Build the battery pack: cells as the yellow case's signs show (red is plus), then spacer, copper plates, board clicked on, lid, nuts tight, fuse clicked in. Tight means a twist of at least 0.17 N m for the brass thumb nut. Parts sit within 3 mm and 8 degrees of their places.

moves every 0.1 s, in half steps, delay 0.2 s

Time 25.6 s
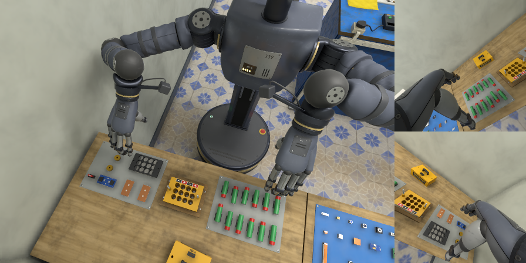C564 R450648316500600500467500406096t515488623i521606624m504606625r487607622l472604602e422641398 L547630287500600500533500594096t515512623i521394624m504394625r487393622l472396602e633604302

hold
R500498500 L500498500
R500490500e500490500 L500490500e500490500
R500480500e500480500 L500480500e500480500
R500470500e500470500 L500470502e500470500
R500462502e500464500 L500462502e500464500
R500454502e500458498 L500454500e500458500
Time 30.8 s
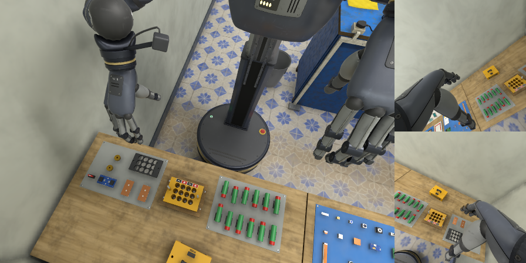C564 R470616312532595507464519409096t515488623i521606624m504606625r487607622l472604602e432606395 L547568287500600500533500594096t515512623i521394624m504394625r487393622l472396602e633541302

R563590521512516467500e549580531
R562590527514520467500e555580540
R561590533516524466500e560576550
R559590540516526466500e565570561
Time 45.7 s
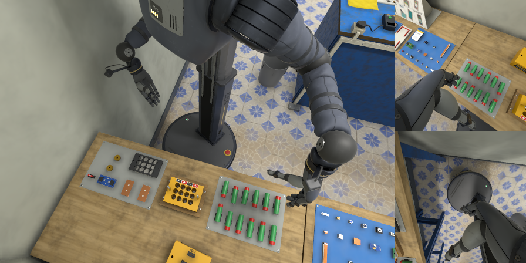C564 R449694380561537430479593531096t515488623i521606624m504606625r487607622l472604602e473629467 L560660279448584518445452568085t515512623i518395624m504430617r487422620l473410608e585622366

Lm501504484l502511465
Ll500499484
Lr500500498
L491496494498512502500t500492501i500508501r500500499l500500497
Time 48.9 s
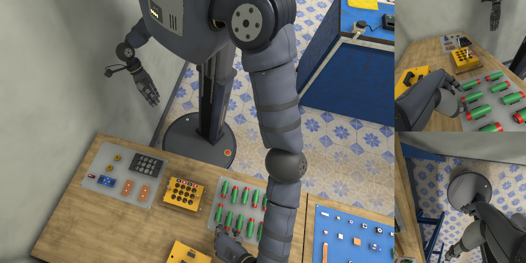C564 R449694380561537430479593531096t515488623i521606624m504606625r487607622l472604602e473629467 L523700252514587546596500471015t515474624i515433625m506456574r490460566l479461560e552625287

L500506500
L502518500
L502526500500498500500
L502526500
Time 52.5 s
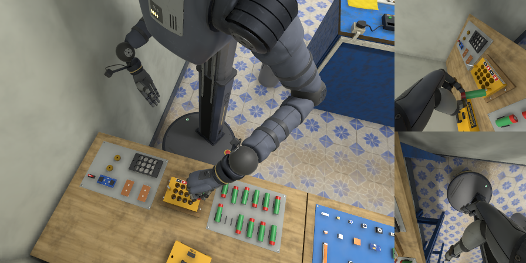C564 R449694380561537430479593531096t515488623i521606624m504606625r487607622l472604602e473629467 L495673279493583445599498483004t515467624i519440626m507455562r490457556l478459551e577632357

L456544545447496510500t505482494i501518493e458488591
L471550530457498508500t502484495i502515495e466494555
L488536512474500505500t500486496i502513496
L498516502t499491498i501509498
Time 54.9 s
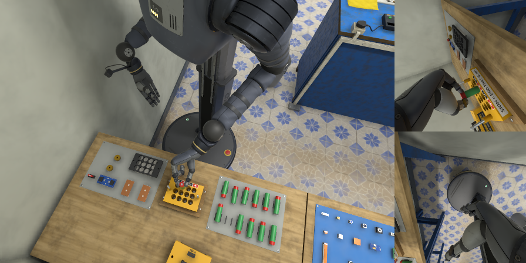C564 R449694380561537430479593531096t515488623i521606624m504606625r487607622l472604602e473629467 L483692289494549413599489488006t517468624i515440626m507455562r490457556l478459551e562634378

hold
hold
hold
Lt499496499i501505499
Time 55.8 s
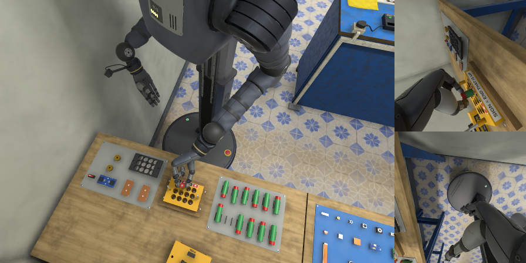C564 R449694380561537430479593531096t515488623i521606624m504606625r487607622l472604602e473629467 L483694289494549413599489488009t517470625i516438626m507455562r490457556l478459551e562634377

Lt499503500m500503504r500503503l500501504
Li500498499m500501505r500502506l500501503
Lm500501508r500501503l501501505
Lt499500500r500500502l501501504
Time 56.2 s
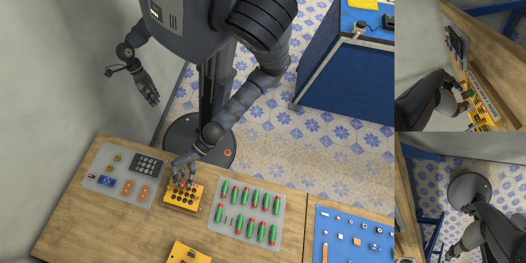C564 R449694380561537430479593531096t515488623i521606624m504606625r487607622l472604602e473629467 L483694289494549413599489488015t516474625i515433626m507457566r490460560l478460554e562634377

L500486500m500500505r500500502l501501504
L500462500l500500502
L507448495502500500500m500500502r500500502
L519446482506500499500r500500502l500500501
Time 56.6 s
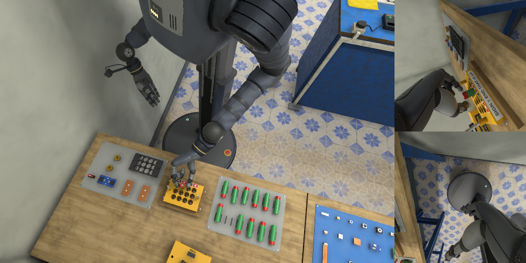C564 R449694380561537430479593531096t515488623i521606624m504606625r487607622l472604602e473629467 L483691289494550413599489488015t515474625i515432625m507457573r490460563l479461559e562633378

L534458467520500498500r500500502
L544474453540500496500r500500502
L547486446556500493500
L549494446561502490500
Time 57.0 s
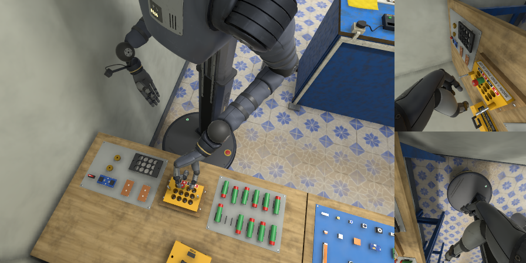C564 R449694380561537430479593531096t515488623i521606624m504606625r487607622l472604602e473629467 L489682284495562422598490486015t515474625i515432625m507457574r490460565l479461560e572632368

L549498446561502490500
L549504448561502490500
L547510448562502492500
L547514446564500492500
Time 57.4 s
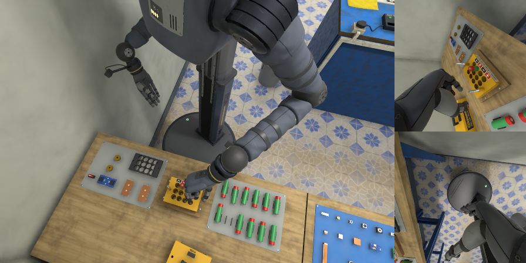C564 R449694380561537430479593531096t515488623i521606624m504606625r487607622l472604602e473629467 L500683273500590456597490480015t515474625i515432625m507457574r490460566l479461560e583629336

L545522447563500490500e479484392
L541530449561502490500e459496404
L534538457560502493500
L530544464558500493500
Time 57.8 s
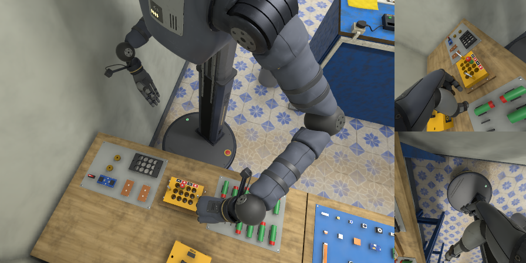C564 R449694380561537430479593531096t515488623i521606624m504606625r487607622l472604602e473629467 L510688264507600500597494475015t515474625i515432625m507457574r490460566l479461560e580625312

L523550471551500492500
L515552481546500493500
L508550488538500495500
L501534496522500496500
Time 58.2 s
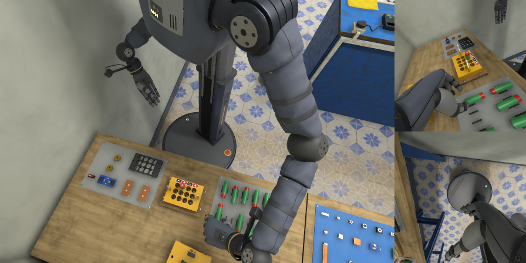C564 R449694380561537430479593531096t515488623i521606624m504606625r487607622l472604602e473629467 L515698259511592538596499473015t515474625i515432625m507457574r490460566l479461560e563627297

L500518498
hold
hold
hold
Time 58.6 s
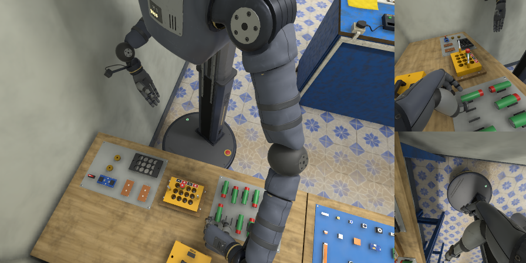C564 R449694380561537430479593531096t515488623i521606624m504606625r487607622l472604602e473629467 L515703258513587547596500473015t515474625i515432625m507457574r490460566l479461560e555628292

hold
L502514500t500494499i500503500
L502526500i500504500
L502524502t500495500i500504500
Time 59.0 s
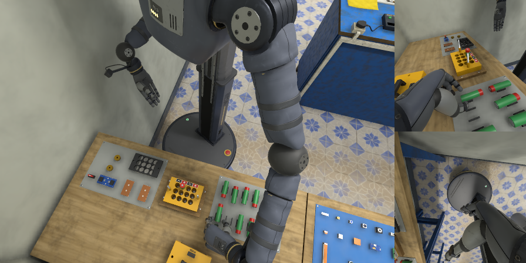C564 R449694380561537430479593531096t515488623i521606624m504606625r487607622l472604602e473629467 L515704258513588546596500473011t515471624i515434625m507457574r490460566l479461560e554628292

L500514500t500497500i500504500
L500506500t500497500i500504500
Lt499500500i500501500
Lt500493498i501506498m500499499r500500499l500500499
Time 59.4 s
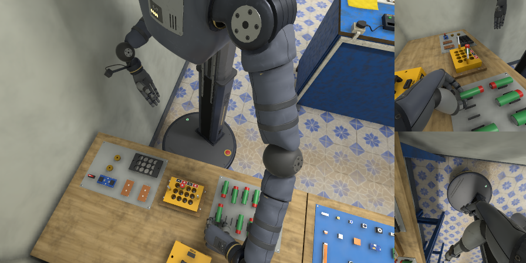C564 R449694380561537430479593531096t515488623i521606624m504606625r487607622l472604602e473629467 L515707258512588546596500473007t516469624i516437626m507457574r490460566l479461560e551629291

L502502500m500500498r500500498l500500498
L502486500t500492498i500507498m500500497r500500497l501500497
L502468500i500507498m500500497
L502458500t501492498i501508498m500500497r500499498l500499498
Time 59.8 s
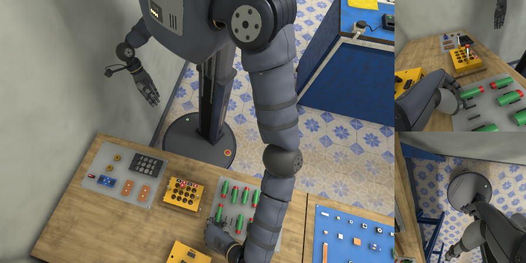C564 R449694380561537430479593531096t515488623i521606624m504606625r487607622l472604602e473629467 L515706258513588546596500473005t515467624i516438625m507457572r490460564l479461558e552629292

L500454502t501491497i501510497m500500497r500500497l500500498
L497442505492498502500t501492498i501508498m500500497r500500497l500500498
L490430512482498503500t501490497i501510497m500500497r500500497l501499498
L484430521469498506500t502488496i502512496m500500497r500500497l501499498
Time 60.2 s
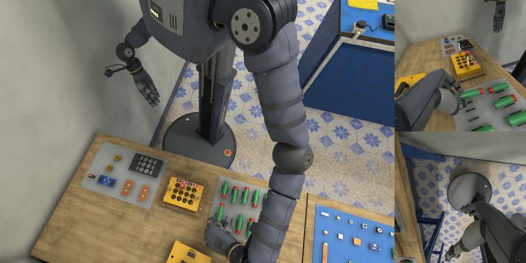C564 R449694380561537430479593531096t515488623i521606624m504606625r487607622l472604602e473629467 L515696258512589544596500474004t515467624i515439625m507456568r490460561l479461555e561627294

L477436531457496508500t501486496i502513496m500500497r500499497l500499498
L467442539447496512500t502485495i503515495m500500497l500500498
L458444545443496513500t502484495i503516495m500499498l500499499
L451452552443496513500t502483494i503517494r499499499l500499499
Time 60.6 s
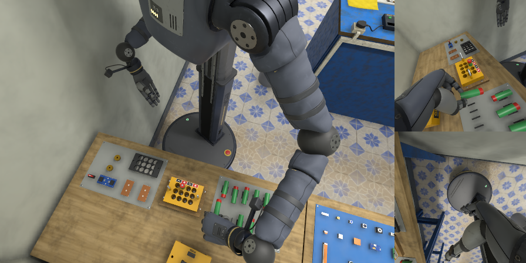C564 R449694380562537430479593531096t515488623i521606624m504606625r487607622l472604602e472629467 L510683263507599516597497476004t515467624i516439625m507456565r490459557l479459552e578623306

L447460555443496511500t502482494i502518493e530512592
L443468556441496511500t502481494r499498499e511524600
L442474558441496513500e497532611
L442482558441498513500e479538626
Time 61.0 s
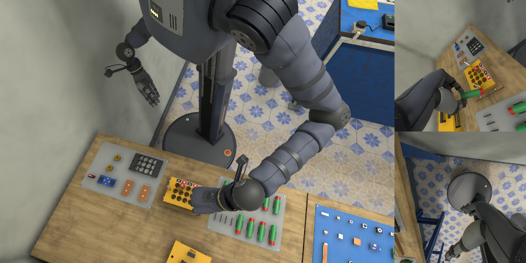C564 R449694380561537430479593531096t515488623i521606624m504606625r487607622l472604602e473629467 L499674273499596474598496481004t515467624i516439625m507455563r490458556l478458551e586624325

L442490558441496511500m499500499
L441500556441496511500t502488496i502512496l500500499
L441508556439496512500t502490497i502510497
L450524548443496509500i502509497e442500631
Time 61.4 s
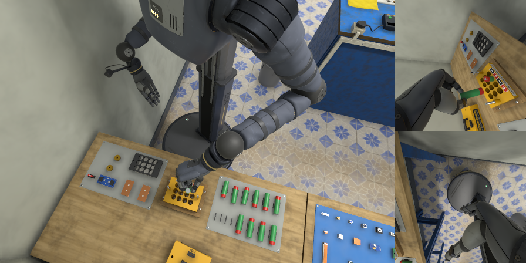C564 R449694380561537430479593531096t515488623i521606624m504606625r487607622l472604602e473629467 L487671283491577436599499485004t515467624i516439625m506455563r489457556l478458551e578632354

L462536536451496507500t501488496i501511496
L478534523467498506500t501487496i501512496
L491520508t501492498i501508498
hold
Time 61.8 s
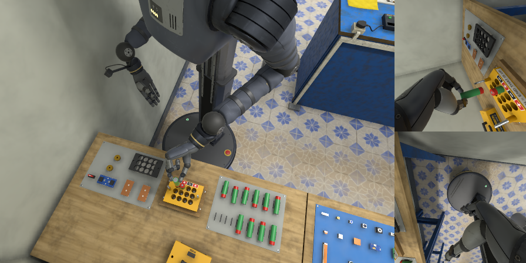C564 R449694380561537430479593531096t515488623i521606624m504606625r487607622l472604602e473629467 L478676291490550414599500488005t516467624i515439625m506455562r489457556l478458550e566631377

L502502498
hold
hold
L498496500510500498500
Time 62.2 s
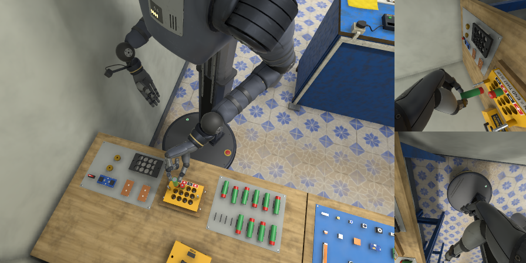C564 R449694380561537430479593531096t515488623i521606624m504606625r487607622l472604602e473629467 L478677291490549413599500488005t516467624i516439625m506455562r489457556l478458550e566631378

L498494502520500496500
L500496502516500497500
hold
L500500500
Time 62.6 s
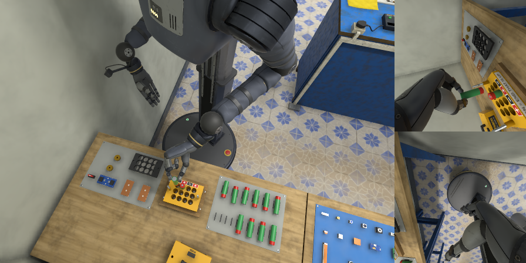C564 R449694380561537430479593531096t515488623i521606624m504606625r487607622l472604602e473629467 L478676291491556418599500488005t516467624i516439625m506455562r489457556l478458550e567632375

hold
hold
L500506500
L500514498
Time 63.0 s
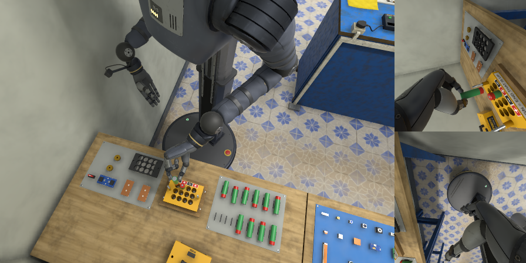C564 R449694380561537430479593531096t515488623i521606624m504606625r487607622l472604602e473629467 L478676291491557418599500488005t516467624i516439625m506455562r489457556l478458550e567632375

L500526500
L500534500
L500538500
L500534500
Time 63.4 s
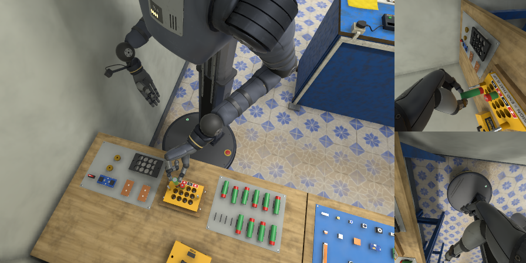C564 R449694380561537430479593531096t515488623i521606624m504606625r487607622l472604602e473629467 L478682291491557418599500488005t516467624i516439625m506455562r489457556l478458550e567633374

L500528500
L500520500
L500510500
hold
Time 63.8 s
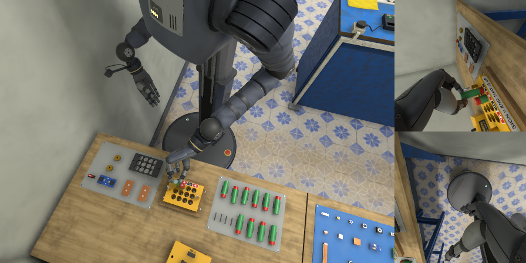C564 R449694380561537430479593531096t515488623i521606624m504606625r487607622l472604602e473629467 L478688291491557418599500488005t516467624i516439625m506455562r489457556l478458550e565634374

hold
hold
L500512500
L500522500
L500516500
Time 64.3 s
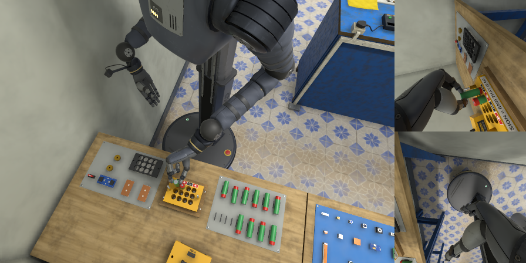C564 R449694380561537430479593531096t515488623i521606624m504606625r487607622l472604602e473629467 L478689291491557418599500488005t516467624i516439625m506455562r489457556l478458550e565634373

hold
Lt500491497
hold
Lt500493498i501506498
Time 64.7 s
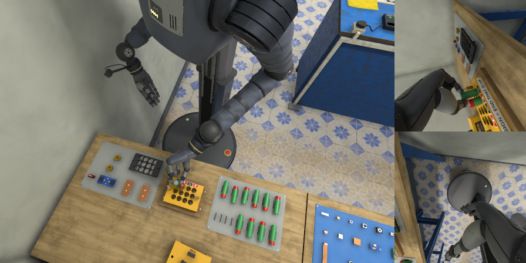C564 R449694380561537430479593531096t515488623i521606624m504606625r487607622l472604602e473629467 L478691291491557418599500488005t516467624i516439625m506455562r489457556l478458550e565635373

L500502500t500498500i500502500
Lt500501500i500499500
Lt500502500i500498500
Lt500503500i500497500
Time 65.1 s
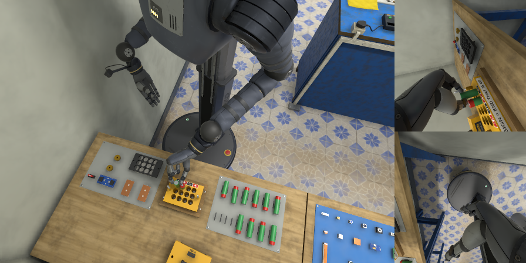C564 R449694380561537430479593531096t515488623i521606624m504606625r487607622l472604602e473629467 L478691291491557418599500488006t515468625i515438626m506455562r489457556l478458550e565635373

Lt500504500i499496500
Lt500505500m500501505r500502503l500501504
Lm500501504r500501503l500501503
Lm500501507r500502506l501502505
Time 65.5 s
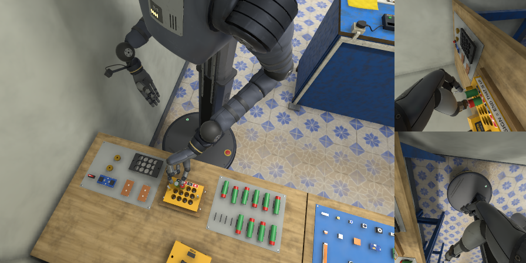C564 R449694380561537430479593531096t515488623i521606624m504606625r487607622l472604602e473629467 L478691291491557418599500488013t515472624i515433626m506456564r489457557l478459551e565635373

Lm500500504r500501503l501501502
L502496500502500500500m500500503r500500502l500500502
L509480496512502500500m500500502r500500502l500500502
L522464490522502498500m500500502
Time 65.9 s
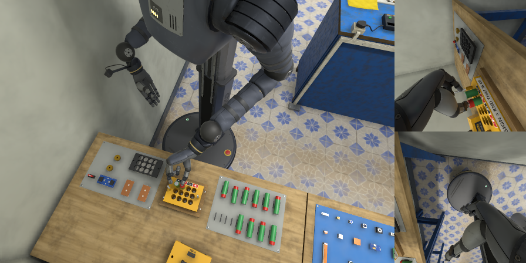C564 R449694380561537430479593531096t515488623i521606624m504606625r487607622l472604602e473629467 L478691291491557418599500488015t515474624i515432626m506457570r490459562l478460556e565635373

L543466482537502493500m500500502r500500502l501500502
L561478476551502490500m500500502r500500502l501500502
L568486471557504489500m500500502e587458361
L570492470557504489500
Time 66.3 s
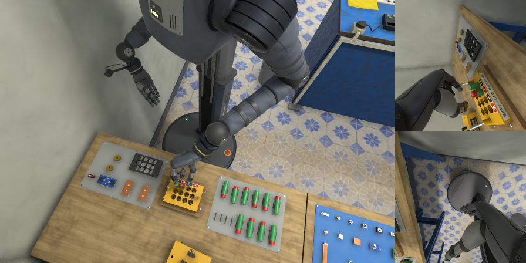C564 R449694380561537430479593531096t515488623i521606624m504606625r487607622l472604602e473629467 L487685289492576436599499487014t515474624i515432626m506457572r490459564l478460558e579631356

L568496471557504489500m500499502r500501501
L566500471557504489500
L565504469557502489500e530422378
L567506469557502489500e510440404
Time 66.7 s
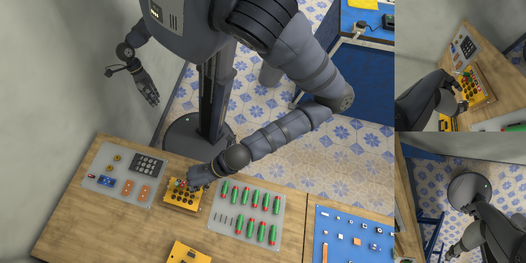C564 R449694380561537430479593531096t515488623i521606624m504606625r487607622l472604602e473629467 L502685284498596472598497482015t515474624i515432626m506457574r490460566l479461559e593616325

L566510471557502491500e494464428
L564514471557502491500e481490443
L562522472559502491500
L560528472559502489500
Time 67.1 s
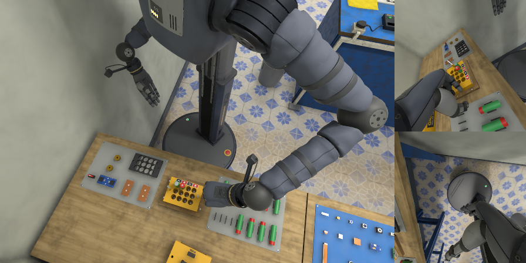C564 R449694380561537430479593531096t515488623i521606624m504606625r487607622l472604602e473629467 L516688279506599513598497479015t515474624i515432626m506457574r490460566l479461559e593608309

L554536475555502489500
L549546478551502490500
L536552485547504491500
L520554490539504492500
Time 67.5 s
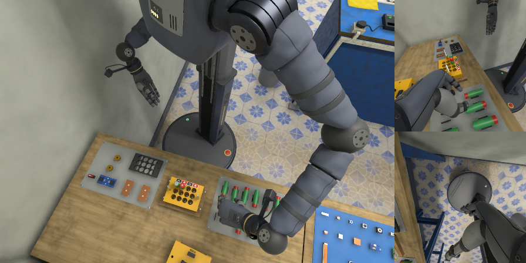C564 R449694380561537430479593531096t515488623i521606624m504606625r487607622l472604602e473629467 L528695275513585551597499477015t515474624i515432626m506457574r490460566l479461559e580616299

L506540497525502493500
L500522500
hold
hold
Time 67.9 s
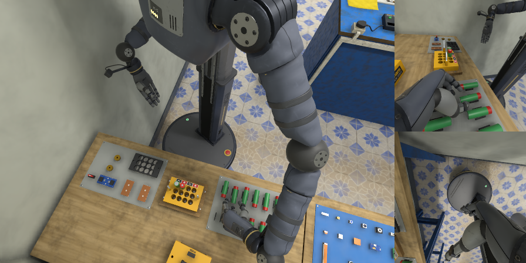C564 R448694380561537430479593531096t515488623i521606624m504606625r487607622l472604602e473629467 L530702274516573567597501475015t515474624i515432626m506457574r490460566l479461559e564624293

hold
hold
L502516500t500497500i501504500
L502528500t500495500i501507500
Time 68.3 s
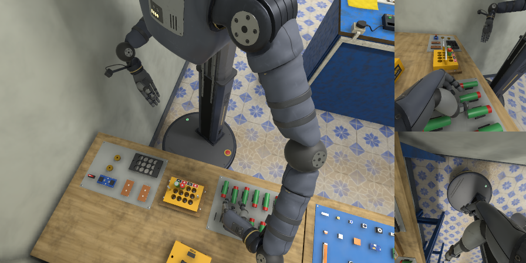C564 R449694380561537430479593531096t515488623i521606624m504606625r487607622l472604602e473629467 L531703274517573566597500475015t515474624i515432626m506457574r490460566l479461559e564624293

L500524502t500495500
L500514500t500495500i500507500
L502506500t500496500i500501499
Lt500496500i500501499
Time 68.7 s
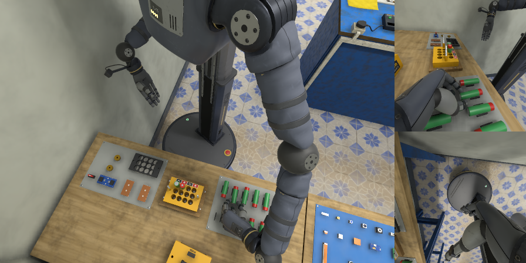C564 R449694380561537430479593531096t515488623i521606624m504606625r487607622l472604602e473629467 L531707274517573566597500475007t516469624i516438626m506457574r490460566l479461559e560626293

Lt500494498i501510497m500500499
L502500500t500488496i503519495m500500497r500500497l500500498
L500484500t501482493i504525491
L502464500498498500500i504523491m500500497r500500497l501500497
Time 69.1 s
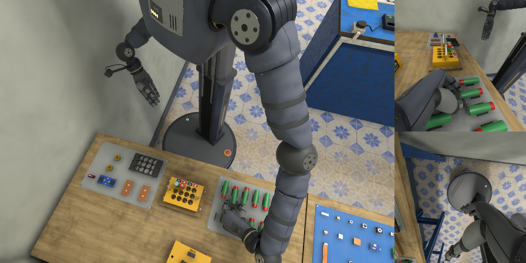C564 R449694380561537430479593531096t515488623i521606624m504606625r487607622l472604602e473629467 L531707274517573566597500475004t516467624i516440626m506456572r490460564l478460558e560626293

L498444500490496500500t501480493m500500497r500500497l501499498
L493432503482494499500t501486496i502515495m500500497l501499498
L479430508469492498500t502488496i499513495m500500497r500500497l500500498
L467436510459488498500t504486496i500515495m500500497l500500498
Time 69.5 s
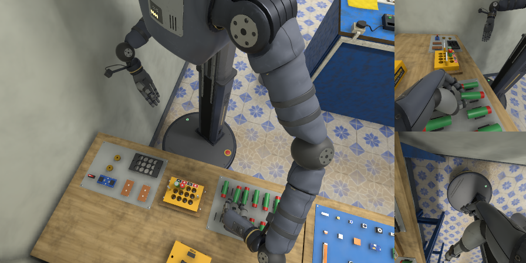C564 R449694380562537430479593531096t515488623i521606624m504606625r487607622l472604602e473629467 L530697274516578561597498477004t514468624i519441626m506456569r490460561l479460555e573620296

L453440511453486499500t504483494i502518493m500500497r500499497l500500498
L437442512447484500500t504480493i503519492m500500497l500499498
L428448516443484499500i503520492m500500497r500499498l500499498
L428458516447486500500m500499498r500499498e529446501
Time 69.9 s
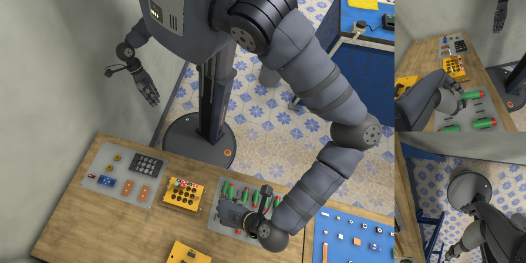C564 R449694380562537430479593531096t515488623i521606624m504606625r487607622l472604602e473629467 L521685275513594533599490489004t515468624i516441626m507456565r490459558l478459553e590605302

L430468516451488501500l500499499e511470496
L430476516453488501500m500499499r500499499e499518515
L430480516453488501500e487582558
L429484512451486499500t501486496i502513496r500499499l500500499e466626590
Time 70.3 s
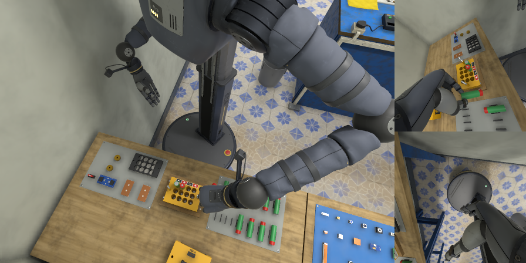C564 R449694380561537430479593531096t515488623i521606624m504606625r487607622l472604602e473629467 L506678277512599497599488502005t516468624i516441626m507455563r490458556l478458551e594600303

L427490512447484498500t501490497i501510497r500499499e443636598
L421494511445484498500t501488496i502513496e423626598
L417500512445484498500t502486496i503515495l501500500e407614601
L416508510442484497500t502483494i503518493e399596609
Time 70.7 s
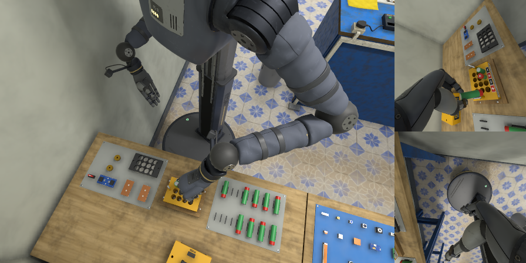C564 R449694380561537430479593531096t515488623i521606624m504606625r487607622l472604602e473629467 L488675279515590459598492519005t516468624i516440626m507455563r490457555l478458550e583626322

L430524509446486496500t502481493i503520492e403572618
L447538510453488497500t502480493
L471534510471494497500
L491520506487500498500
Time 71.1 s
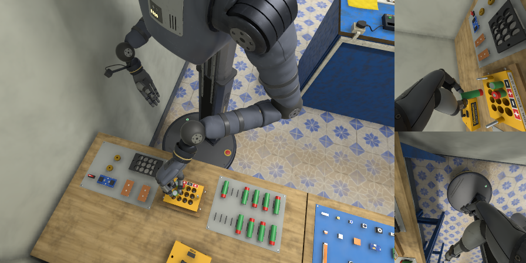C564 R448694380561537430479593531096t515488623i521606624m504606625r487607622l472604602e473629467 L476679279522572434595499531005t516468624i516441626m507455563r490457555l478458550e563642346

L502510498t501482494i503518493
Lt501488497i502512496
Lt500491498i501509497
hold
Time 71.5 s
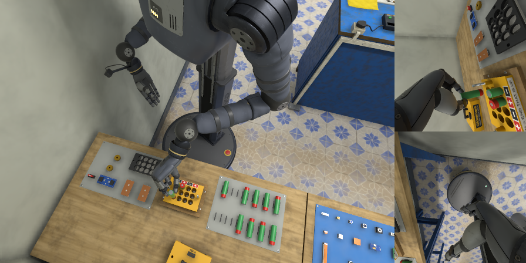C564 R449694380561537430479593531096t515488623i521606624m504606625r487607622l472604602e473629467 L474681280522568431595500531006t516469624i516441626m507455563r490457555l478458550e561643349

L500502502
L500508500502500502500t501490497
L498514498506500501500
L497520496
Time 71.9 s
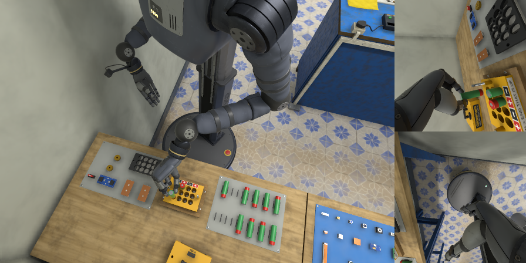C564 R449694380561537430479593531096t515488623i521606624m504606625r487607622l472604602e473629467 L474682280522569431595500531006t516469625i516441626m507455563r490457555l478458550e561643349

L498524498
L500522502
L500518502
L500512500
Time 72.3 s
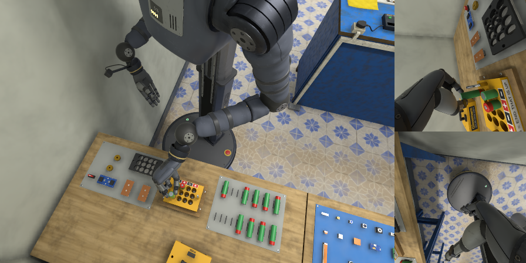C564 R449694380561537430479593531096t515488623i521606624m504606625r487607622l472604602e473629467 L474686280522570432595500531006t516468624i515440626m507455563r490457555l478458550e560643349

hold
hold
hold
L500514502
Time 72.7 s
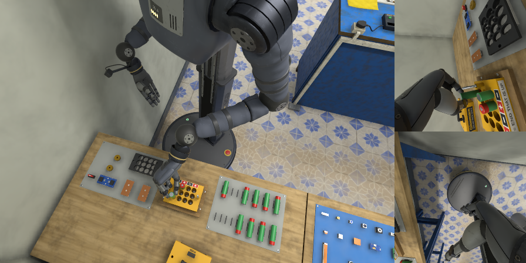C564 R449694380561537430479593531096t515488623i521606624m504606625r487607622l472604602e473629467 L474688280522570432595500531006t516468624i515440626m507455563r490457555l478458550e560644349

L500526502
L502520500
L500506500500500502500
L500500500
